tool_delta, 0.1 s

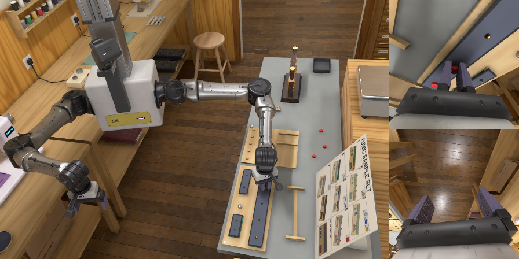R -504 1007 767, 0 100 0, -100 0 -1, 94. L 149 1200 951, 0 100 0, -97 0 -25, 15. Base. Camera 1243, -8 66 74, 99 12 0

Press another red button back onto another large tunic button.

R500500500 L500500505500500500494 B500500500
